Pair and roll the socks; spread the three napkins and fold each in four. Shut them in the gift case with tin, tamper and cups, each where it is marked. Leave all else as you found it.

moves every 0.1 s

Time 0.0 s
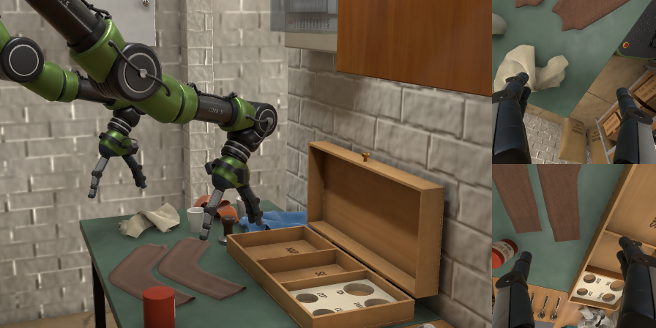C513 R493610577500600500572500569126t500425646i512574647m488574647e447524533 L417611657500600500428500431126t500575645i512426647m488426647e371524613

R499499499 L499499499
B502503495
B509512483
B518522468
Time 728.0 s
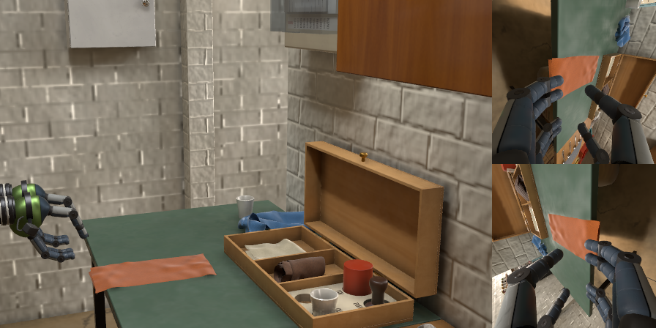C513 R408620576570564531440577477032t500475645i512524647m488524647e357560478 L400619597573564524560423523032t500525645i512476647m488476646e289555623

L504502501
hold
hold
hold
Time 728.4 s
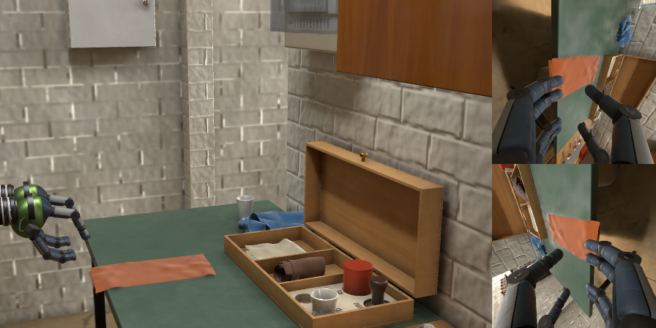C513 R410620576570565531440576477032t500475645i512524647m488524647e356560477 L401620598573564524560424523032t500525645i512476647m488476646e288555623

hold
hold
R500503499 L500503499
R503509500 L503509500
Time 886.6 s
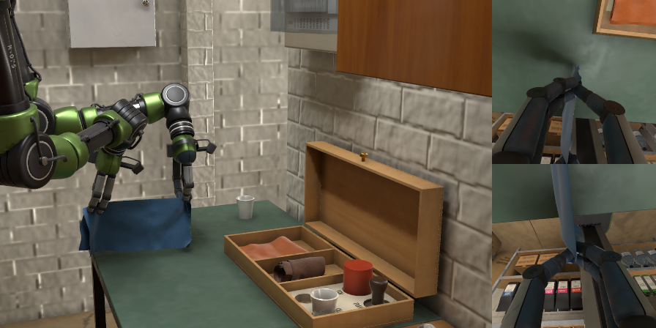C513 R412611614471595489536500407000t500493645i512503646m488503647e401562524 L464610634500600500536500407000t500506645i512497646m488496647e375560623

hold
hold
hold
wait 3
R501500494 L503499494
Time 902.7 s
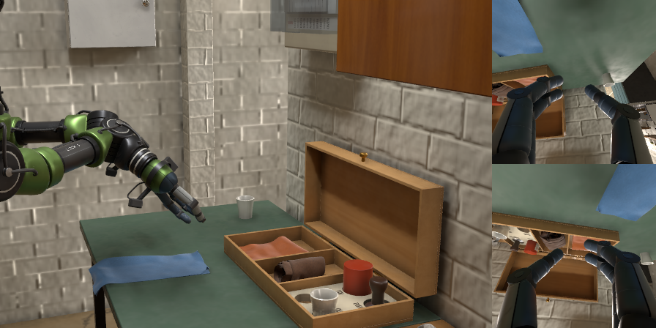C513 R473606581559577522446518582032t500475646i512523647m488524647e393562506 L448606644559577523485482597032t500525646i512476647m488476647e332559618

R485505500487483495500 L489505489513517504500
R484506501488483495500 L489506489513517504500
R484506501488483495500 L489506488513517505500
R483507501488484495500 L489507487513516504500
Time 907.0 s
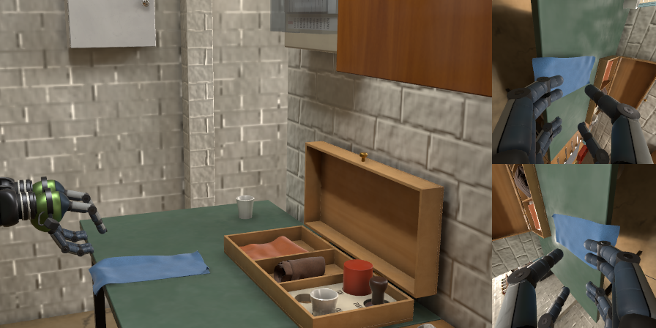C513 R415619583570564531440577477032t500475646i512523647m488524647e368561485 L407619604573564524560423523032t500525646i512476647m488476647e296554627

B461500499
B475500499
B490500500
hold
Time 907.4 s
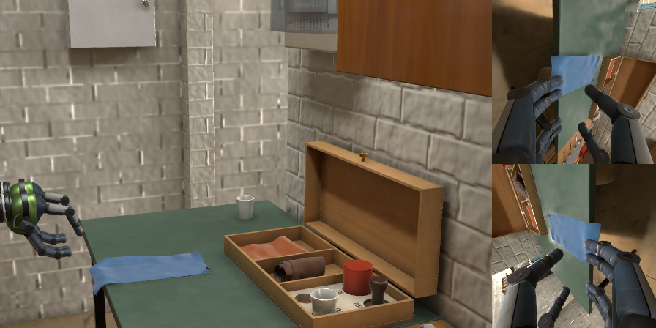C513 R407620580570564531440577477032t500475646i512523647m488524647e357561481 L398619601573564524560423523032t500525646i512476647m488476647e285554623

hold
hold
hold
hold
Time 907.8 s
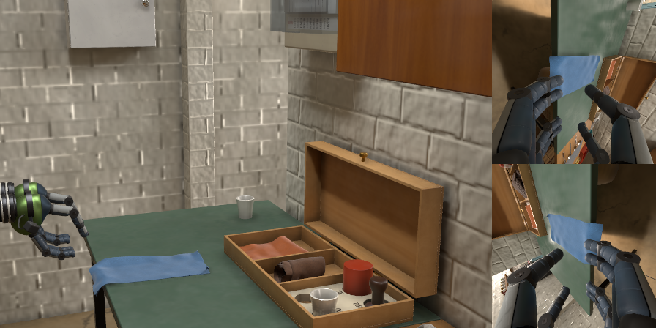C513 R408620580570564531440576477032t500475646i512523647m488524647e357561481 L400620602573564523560424523032t500525646i512476647m488476647e285554623

R499504499500500499500 L499504500
R502510501501500499500 L502510501501500499500
R504519503501500498500 L505518503501500498500
R505525503501500497500 L506524504501500497500
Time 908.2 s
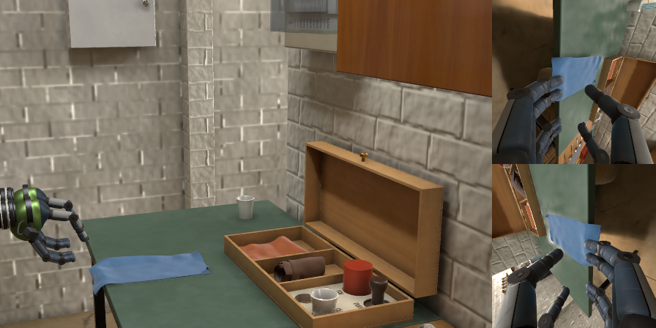C513 R408624580571563531441578478032t500475646i512523647m488524647e357561483 L400624602574563524559422522032t500525646i512476647m488476647e286554622

R505528503501500497500 L506527504501500496500
R505529503501500497500 L505527504501500496500
R505529502501500497500 L505527503501500497500
R505530502501500497500 L505527503501500497500
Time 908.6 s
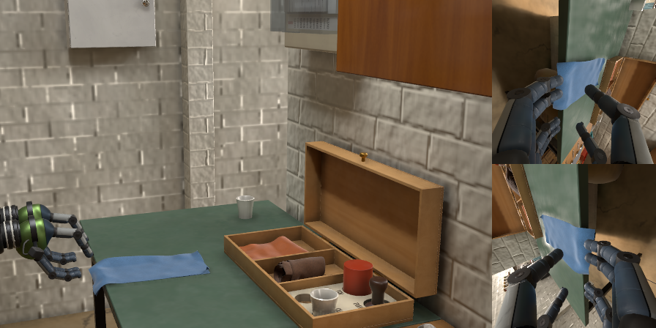C513 R410634582574560532444580479032t500475646i512523647m488524647e357562491 L402633604576559525556420521032t500525646i512476647m488476647e291557617

R504530501 L505526502
R504530502 L505525502
R506530502 L506525502
R507528503 L507525503
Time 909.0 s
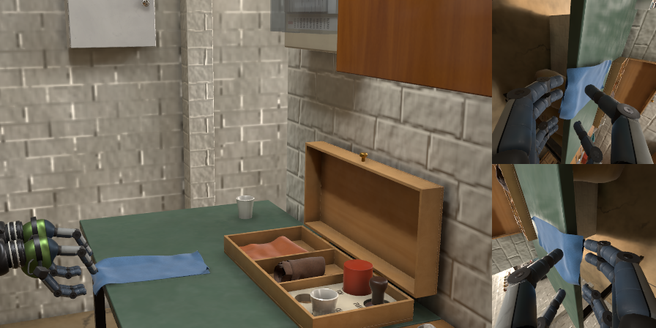C513 R412644582575558532445581479032t500475646i512523647m488524647e357562501 L404642604577558525554419521032t500525646i512476647m488476647e298560612

R508523503 L509521503
R509516503 L509515503
L507508502
hold
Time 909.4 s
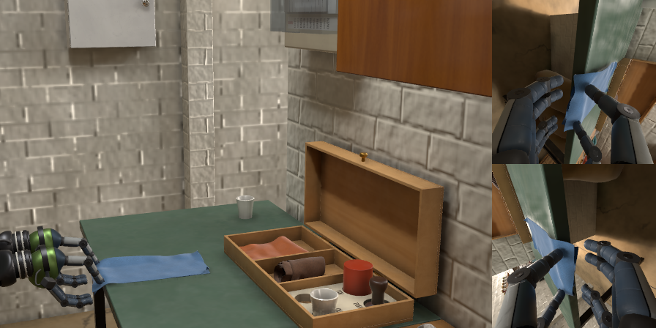C513 R415649583575558532445581479031t500475646i512523647m488524647e358562511 L407647606577558525555419521032t500525646i512476647m488476647e304561608

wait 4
L500500500
hold
hold
R501500500t500496500i500504500m500504500 L501500500501499500500t500503500i500497500m500497500
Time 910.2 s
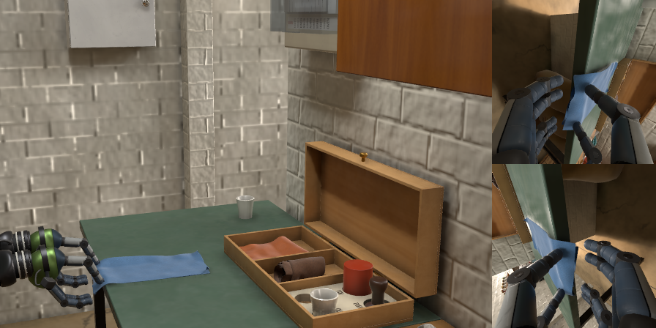C513 R415649583574558532445581479032t500475646i512523647m488524647e359562511 L407647606577558525555419521032t500525646i512476647m488476647e305561608

Rt500486500i500513500m500512500 L502500500501499501500t500505500i500495500m500495500
R502499500t500485500 L503499500
R502497500t500486499 L503498500t500503499
R502497500t500496500 L503498501t500501499
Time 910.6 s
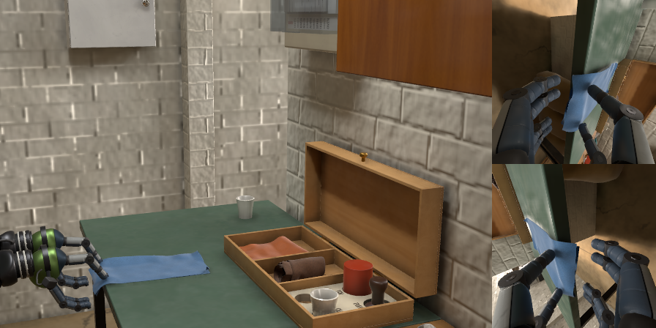C513 R415649584574559532445581479057t500461645i512535647m488534647e359562511 L408647606576559526555419521041t500530646i512471647m488471647e305561608

R501497500t500502500 L503498501
R502497501 L503498501
R503497501 L504499501
R504498502 L504499501
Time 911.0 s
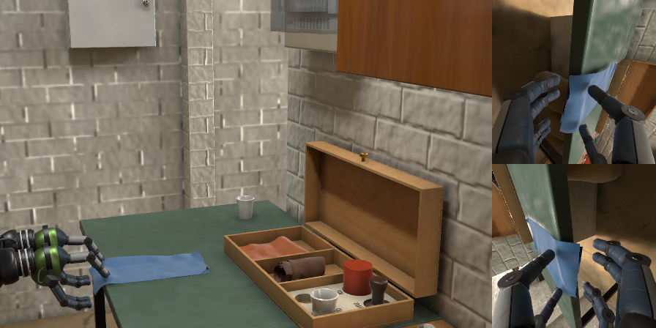C513 R416648584574559532445581479056t500462646i512536647m488536647e359562510 L410646606576559526555419521042t500530645i512471647m488471647e306561607

R506499502 L505500501
R508499503 L505500502
R509500503 L506500502
R510500503 L506499502
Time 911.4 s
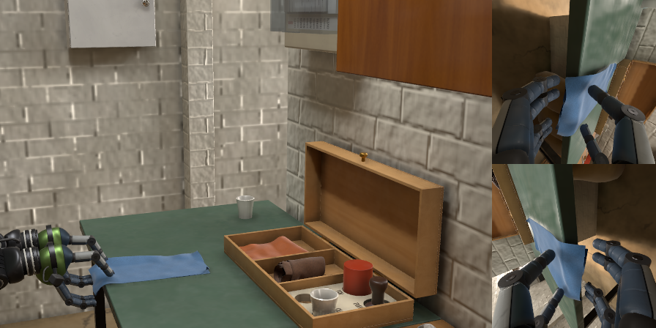C513 R419648585574559532445581479056t500462646i512536647m488536647e359561511 L412647607576559526555419521042t500530645i512471647m488471647e307562606

R511500504 L505499502
R510499503 L504499501
R508499503 L503499501
hold
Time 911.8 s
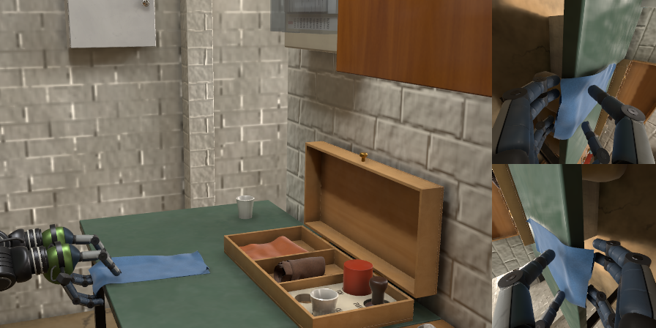C513 R422648586574559532445581479056t500462646i512536647m488536647e360561514 L413646608576559526555419521042t500530645i512471647m488471647e308562606

hold
hold
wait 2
R498498499t500504500i500495500m500495500 L497499499t500496500i500505499m500505499
R496497499t500512500i500488500m500488500 L496499499t500495500i500506499
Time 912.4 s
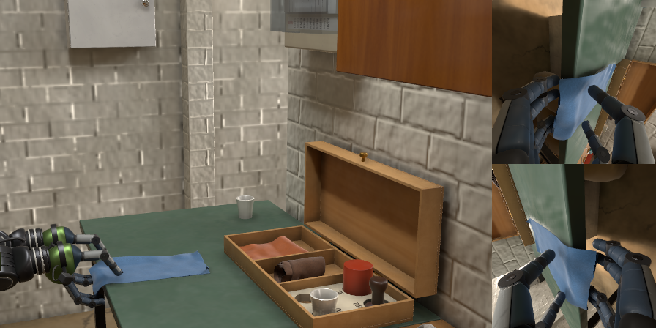C513 R423648586574559532445581479055t500463646i512536647m488535647e361561514 L414646608576559526555419521041t500530645i512472647m488472647e308562606

R494496499t500512500i500488500m500488500 L495499499i500506500m500505500
R493495499t500512500i500488500m500488500 L495498499t500495500i500505500m500504500
R492494498t500504499i500496499m500496499 L495497499t500495500i500504500m500504500
R492493498t500506498i500494498m500494498 L496496500t500498500i500502500m500502500
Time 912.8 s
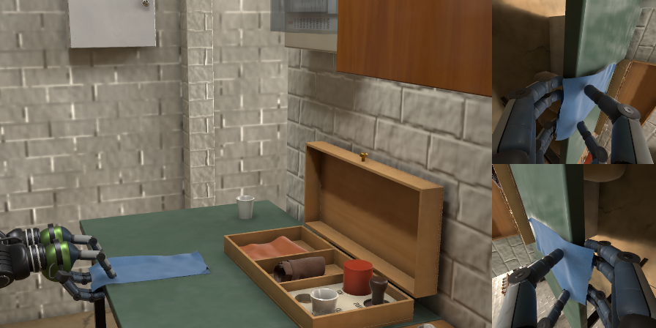C513 R421647586574559532445581479029t500476645i512523647m488522647e360562511 L412646608576559526555419521028t500523645i512478647m488477646e306561606

R491492497t500506498i500494498m500494498 L497495499t500492497i500507498m500507498
R491492497t500506499i500494499 L497494499t500499500i500501500m500501500
R492491497t500500501i500500501m500501501 L497492498t500495499i500503499m500503499
R494491497t500502500i500498500m500499500 L497491499t500494498i500505499m500504499
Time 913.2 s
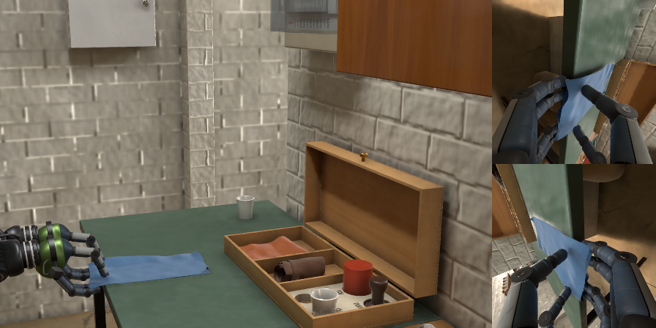C513 R418644585574559532445581479019t500482644i512518646m488517645e358562506 L411644608576559526555419521021t500519644i512482646m488481646e304561607

R496491498500499501500t500497501i500502501m500503501 L498491499t500502501i500498501m500499501
R498492498499499502500t500498501 L500490500499500501500
R501493500499500502500m500502501 L502491500499500502500i500496501
R503493501499500502500 L503492501499500503500
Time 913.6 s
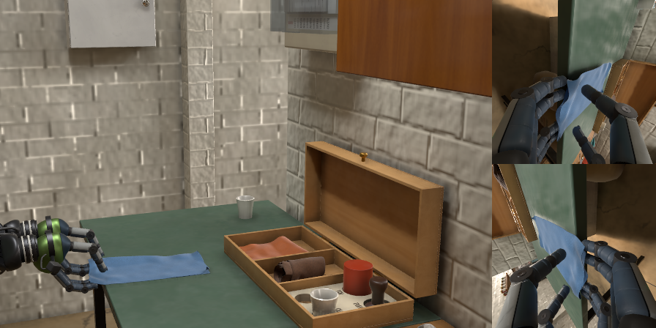C513 R417642585573560532444580478023t500479645i512519646m488520646e358562502 L411641608576560526556420521023t500520645i512481647m488480646e301561608

R505494502499500502500 L505493501499500503500
R506496502499500503500 L505494502499500503500
R506497502499500503500 L505496502
R505498501 L504497502499500502500
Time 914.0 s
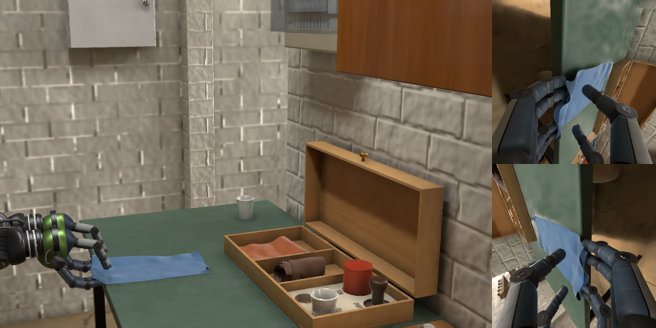C513 R419640586571563531441577477024t500479645i512519646m488520647e358562500 L413639608574563525559422522024t500521645i512480646m488480647e300560608

R503498501500500502500 L503498501
hold
hold
hold
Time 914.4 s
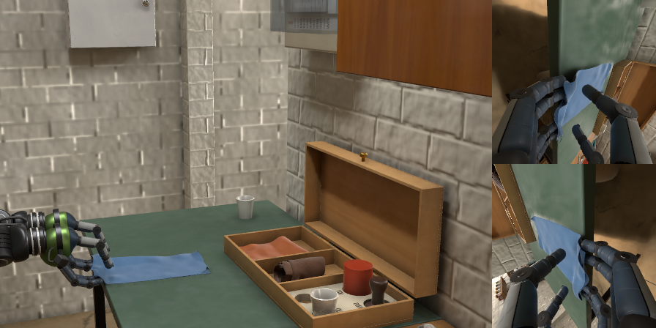C513 R420640586570565531440576477024t500479645i512519646m488520647e357562500 L414639608573564525560423523024t500521645i512480646m488480647e300560607

Rt500504500i500496500m500496500 Lt500496500i500504500m500504500
Rt500505500m500495500 Lt500495500i500505500m500505500
R499499499i500495500m500495500 L498500499m500505500
Rt500505500i500495500m500495500 Lt500495500i500505500m500505500
Rt500505500i500495500m500495500 Lt500495500i500505500m500505500
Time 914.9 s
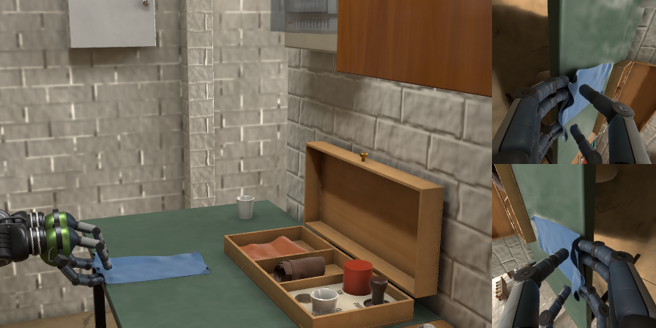C513 R420640586570564531440576477014t500484645i512515646m488515647e357562500 L413639608573564525560423523014t500516645i512485646m488485647e299560607

Rt500505500i500495500m500495500 Lt500495500i500505500m500505500
Rt500505500i500495500m500495500 Lt500495500i500505500m500505500
Rt500505500i500495500m500495500 L500499500t500495500i500505500m500505500
Rt500505500i500495500m500495500 Lt500495500i500505500m500505500
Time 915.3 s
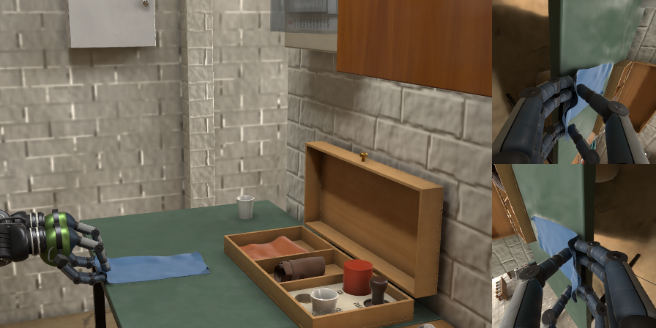C513 R420640586570564531440576477002t500490645i512509647m488510647e357562500 L413639608573564525560423523002t500510645i512490647m488490647e299560607

Rt500505500i500495500m500494500 Lt500495500i500505500m500506500
Rt500505500i500495500m500494500 Lt500494500i500506500m500506500
Rt500506499i500494499m500493499 Lt500498499i500507499m500508499
Rt500503498i500497498m500496498 Li500508499m500508498
Rt500513494i500489495m500488495 Lt500487494i500510496m500512495
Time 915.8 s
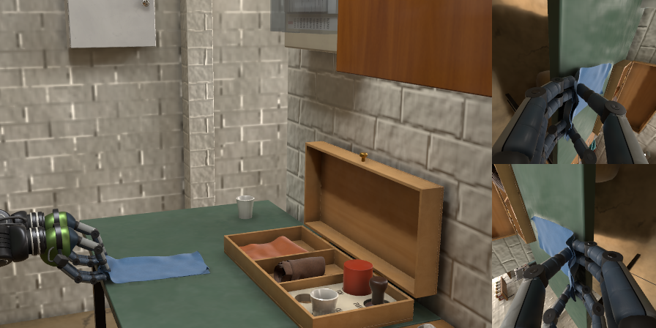C513 R420640586570564531440576477000t500491647i512507648m488507649e357562500 L413639608573564525560423523000t500511647i512494648m488493649e299560607

Rt500522488i500483492m500482491 Lt500477489i500515492m500517491
Rt500528484i500478489m500477488 Lt500470483i500520488m500522487
R499500499 L499500499500500501500
R499501498499500502500 L498501500499500503500
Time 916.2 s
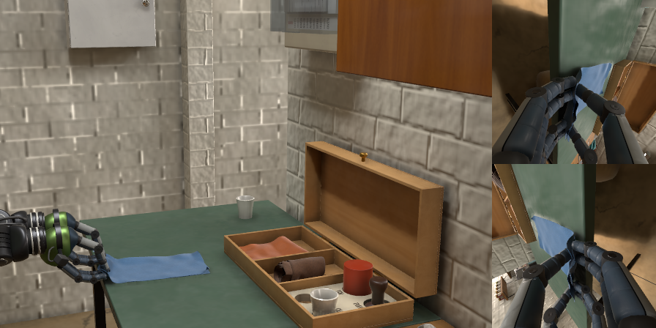C513 R420640586570564531440576477000t500492646i512506647m488507648e357562500 L414639608573564524560423523000t500507646i512495647m488495647e299560607

R498502498498500505500 L497502500498500506500t500474485m500520489
R498503498497500507500 L497502500498500507500
R497503498497500508500 L497502499497500508500
R497503498497500508500 L497502499497500507500
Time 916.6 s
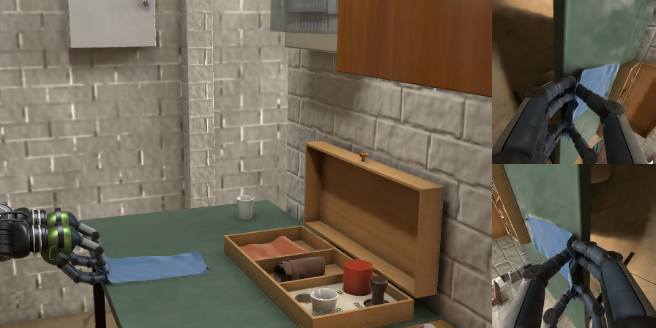C513 R419641586565570529435572475000t500492646i512506647m488507648e357562498 L413640608568570523565429525000t500507646i512495647m488495647e298560608

R497502498497500507500 L498502499498500506500
R498502498498500505500 L498502500499500505500
R498502498498500504500 L498501500499500504500
L498501500499500504500
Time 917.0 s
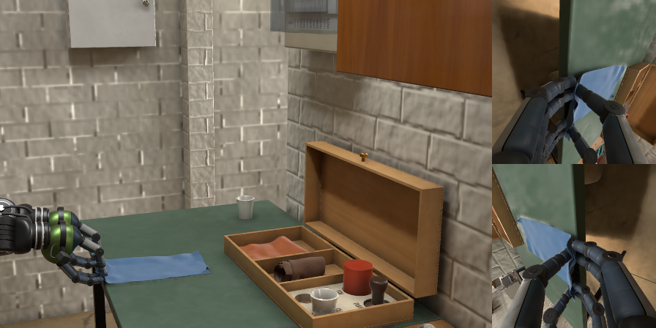C513 R419642586561575527430566473000t500492646i512506647m488507648e357562497 L412641608563575521570433526000t500507646i512495647m488495647e297560607

R499501498499500503500 L498501499499500503500
R499501498
hold
hold
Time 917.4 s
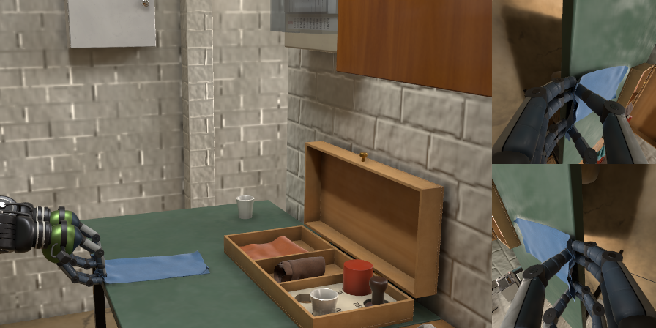C513 R418642586558577527428564473000t500492646i512506647m488507648e357562496 L412641608561576520572436527000t500507646i512495647m488495647e297560607

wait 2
R503496500 L501495501
R506490501 L503491502
R511483503 L506484503
R514477504 L509479504
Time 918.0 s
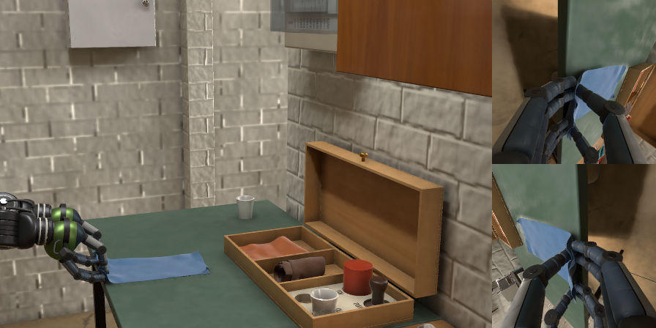C513 R420639586558577527428564473000t500492646i512506647m488507648e356562496 L413639608561576520572436527000t500507646i512495647m488495647e296559607

R516473505499500500500 L511474504500499501500
R516471505499500501500 L512472505
R514470505 L513470505499500501500
R513469504500500501500 L513469505499500501500
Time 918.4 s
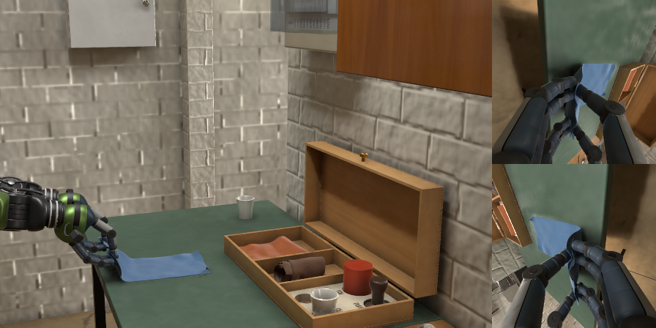C513 R425631588558578526428563472000t500492646i512506647m488507648e356562494 L417630610560577520572437527000t500507646i512495647m488495647e295559606

R513468504500500501500 L513468505
R513469504499500501500 L513468505500500501500
R513469504499500502500 L514468505500500502500
R514469505499500502500 L515469505499500502500
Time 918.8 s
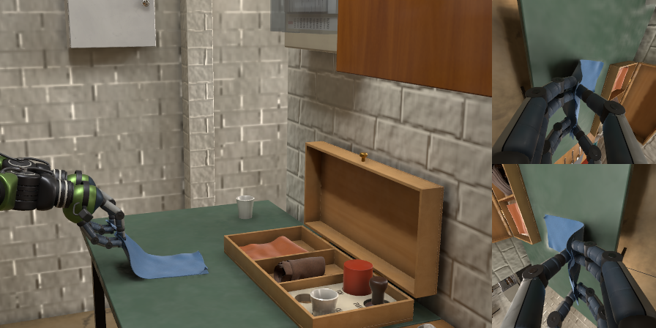C513 R430620590556579526427562472000t500492646i512506647m488507648e355562494 L421620611559578519573438528000t500507646i512495647m488495647e295559605

R515469505499500502500 L516469506499500503500
R516470505499501503500 L516470506499500503500
R516470504499500503500 L516470505499500503500
R517470504499500503500 L516470505499500503500
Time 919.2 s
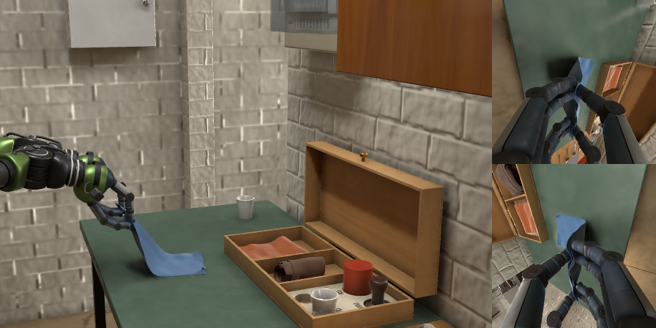C513 R435610592553581525424559471000t500492646i512506647m488507648e356562496 L427610613556581518576441529000t500507646i512495647m488495647e298560604

R517470504499500503500 L517470504499500503500
R517471504499500503500 L517471504499500503500
R517471503498500503500 L517471504499500503500
R517470503498500503500 L516470504499500504500
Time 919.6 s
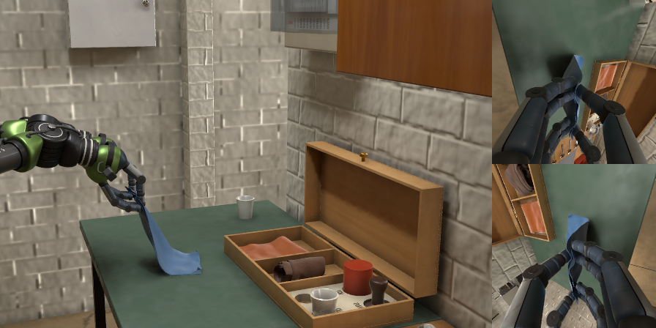C513 R441601593550583523422555470000t500492646i512506647m488507648e358562499 L433601615553583517578444530000t500507646i512495647m488495647e303561603

R517470503498500504500 L516470504499500504500
R517470502498500505500 L516470503498500505500
R517470501498500506500 L517470502498500506500
R517470500498500506500 L517470501498500507500
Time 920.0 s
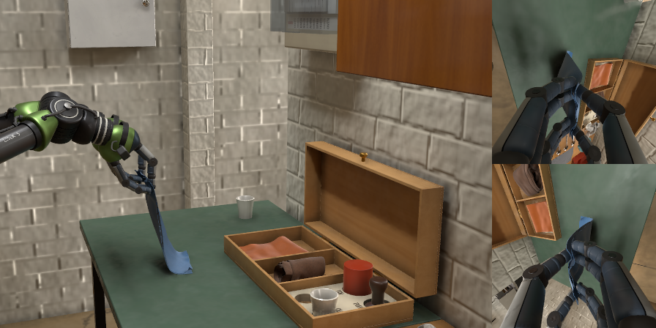C513 R447591594545586521419550469000t500492646i512506647m488507648e361562505 L439591616548586515581449531000t500507646i512495647m488495647e312562602

R517470499497500506500 L517470499498500507500
R517470497497500507500 L517470498497500507500
R517470495497500507500 L517470496497500507500
R517470494497500507500 L517470495497500507500
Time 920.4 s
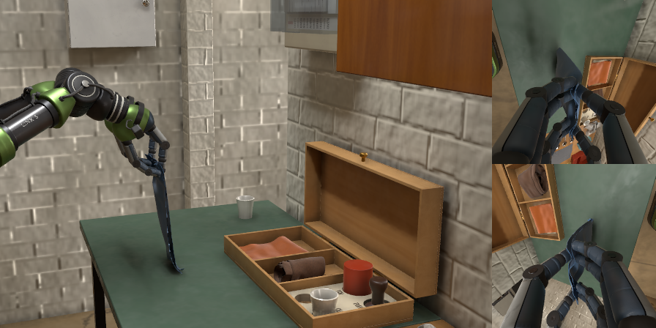C513 R453581594538590519416543467000t500492646i512506647m488507648e366561511 L445581615541590512584457532000t500507646i512495647m488495647e324562602

R517471492498500507500 L516471493498500507500
R517472490498500506500 L516471491498500507500
R516473487498501506500 L516473487498499506500
R515474484498501505500 L515475485498499505500
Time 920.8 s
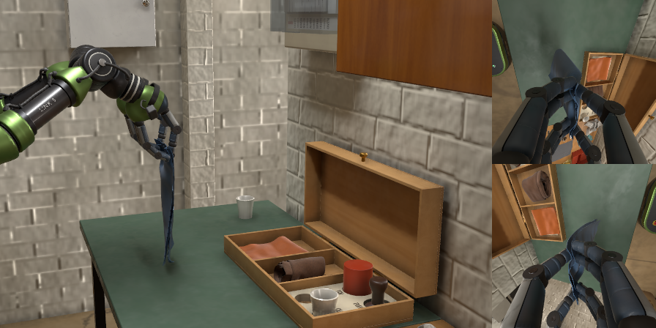C513 R459572591531594517413535466000t500492646i512506647m488507648e373559516 L450572612534594510588465533000t500507646i512495647m488495647e337561602

R513479484498500504500 L512479485498499504500
R509484487498500503500 L509484488499500503500
R506490491 L505490492
L502495496
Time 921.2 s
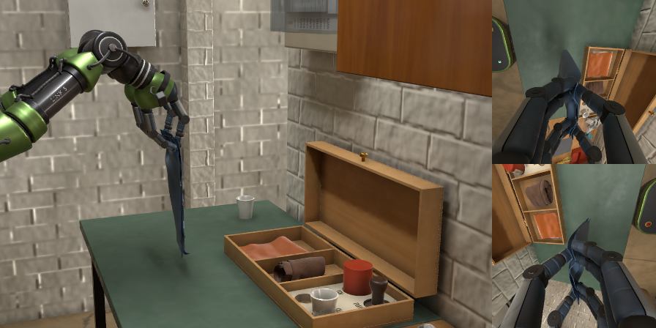C513 R463566586527595515411531466000t500492646i512506647m488507648e377558518 L454566608530595508589469533000t500507646i512495647m488495647e345559601

hold
L499499500500499500500
hold
hold
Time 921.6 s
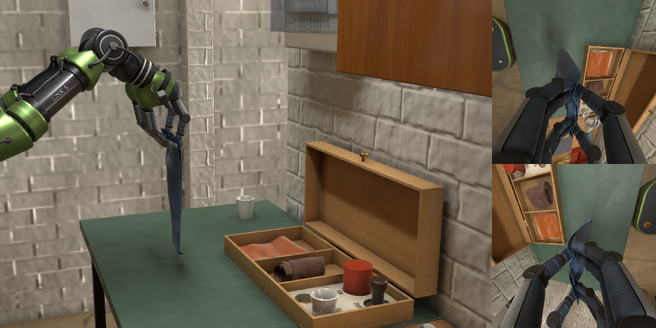C513 R463566586527595514411531466000t500492646i512506647m488507648e377558518 L455565607530595508589469533000t500507646i512495647m488495647e346558601

hold
B502500500
B508500500
L499501501 B519500500
